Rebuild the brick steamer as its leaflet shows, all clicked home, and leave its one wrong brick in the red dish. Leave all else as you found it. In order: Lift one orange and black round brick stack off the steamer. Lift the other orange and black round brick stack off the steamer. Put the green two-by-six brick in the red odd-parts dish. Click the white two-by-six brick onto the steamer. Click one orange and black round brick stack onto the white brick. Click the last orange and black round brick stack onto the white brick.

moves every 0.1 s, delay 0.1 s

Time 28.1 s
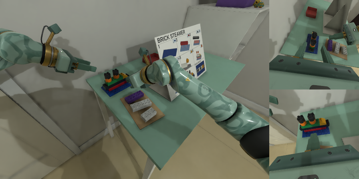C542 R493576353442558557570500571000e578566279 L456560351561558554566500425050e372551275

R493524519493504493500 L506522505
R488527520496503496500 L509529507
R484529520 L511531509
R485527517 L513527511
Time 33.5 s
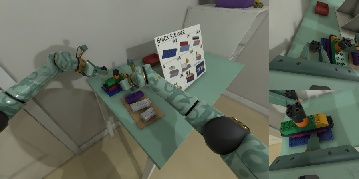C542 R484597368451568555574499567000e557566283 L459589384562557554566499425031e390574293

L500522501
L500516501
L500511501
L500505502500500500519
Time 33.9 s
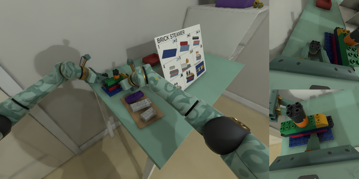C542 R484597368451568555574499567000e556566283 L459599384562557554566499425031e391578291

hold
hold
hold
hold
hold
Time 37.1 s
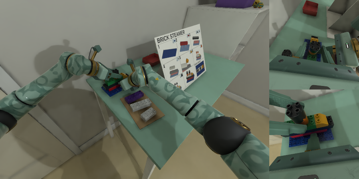C542 R484597368451568555574499567000e557566283 L479583371561558554566500425050e394575296

L499501502500500500460
L499502502500500500460
L500502502500500500468
hold
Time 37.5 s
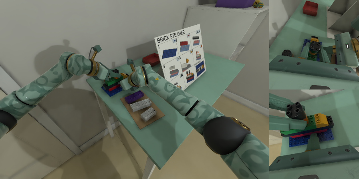C542 R484597368451568555574499567000e556566283 L479583371561558554566500425031e394575296

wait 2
L500501502497500497500
L499501502494500495500
L499500502492500494500
L499500502492500493500
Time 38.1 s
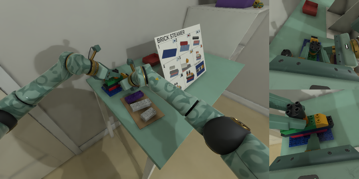C542 R484597368451568555574499567000e557566283 L478583371563558552566495425031e394575296

L499500503492500493500
L499500503492500493500
L499500503492500494500
L499500503493500494500
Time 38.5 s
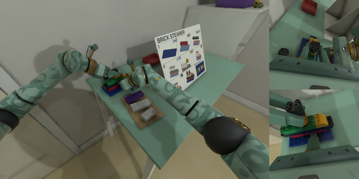C542 R484597368451568555574499567000e557566283 L478582371569557545565479427031e395576296

L498496503
L497492504
L497488505
L497489505499500500500
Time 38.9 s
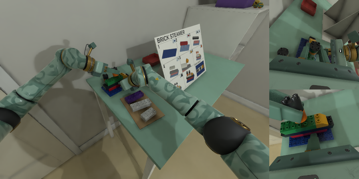C542 R484597368451568555574499567000e556566283 L477579372572555542563471428031e395575297

L498493504
L499498502
hold
hold
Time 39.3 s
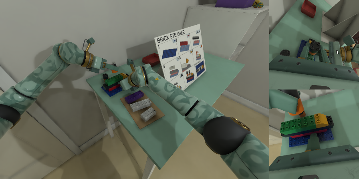C542 R484597368451568555574499567000e556566283 L477576373572556541563471428031e396573298

hold
L485501504503500503500
L469501505507500506500
L458501505510500509500
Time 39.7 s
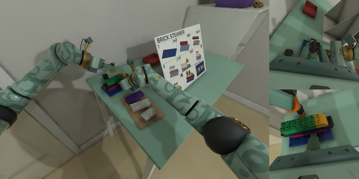C542 R484597368451568555574499567000e556566283 L472575373571556543564476427031e394572297

L454503506511499510500
L457514506510499509500
L465527506508500507500
L479537505505500505500
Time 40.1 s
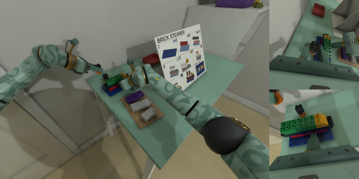C542 R484597368451568555574499567000e557566283 L454579375562558553567496426031e383568289

L492540503e500515490
L499536502
L500528502
L500521501
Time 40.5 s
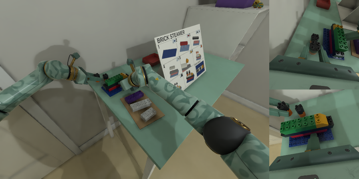C542 R484597368451568555574499567000e557566283 L450594376561558554567500425031e382572283

L500515501
L500509502
L500505502500500500519
hold
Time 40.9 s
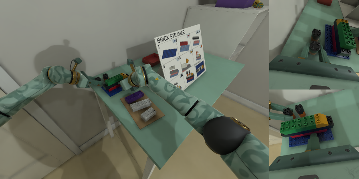C542 R484597368451568555574499567000e556566283 L450599376561558555567500426031e383575283

hold
hold
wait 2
L497489499499500500500
L494475496498500501500
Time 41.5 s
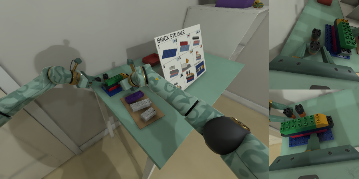C542 R484597368451568555574499567000e556566283 L450599375561558555567500426050e383575283

L493465493498500502500
L497461492498500502500
L511466490497501503500
L526476489497501503500
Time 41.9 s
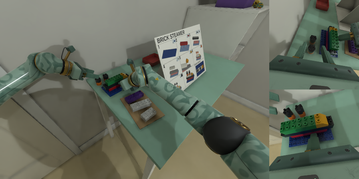C542 R484597368451568555574499567000e556566283 L449583372559561553567500426050e379566283

L535489491497500503500
L537499493497500502500
L534503494498500502500
L529503495498500502500
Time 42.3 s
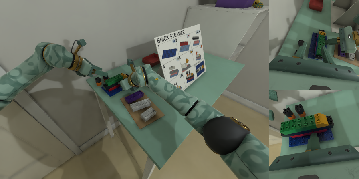C542 R484597368451568555574499567000e556566283 L464578367557565550566500425050e384566290

L521502497
L513502499
L506502500
L503502501
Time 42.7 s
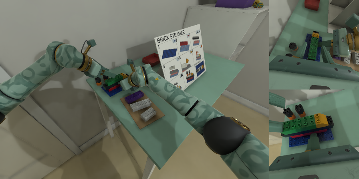C542 R484597368451568555574499567000e556566283 L472578366555567549566500425050e390568296

hold
L500502502
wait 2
L503509505499501501500
L507516508
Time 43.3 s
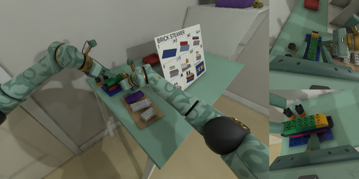C542 R484597368451568555574499567000e556566283 L473578365555567549566500425050e390568296

L507519508
L504518506
L501515503
L500512502
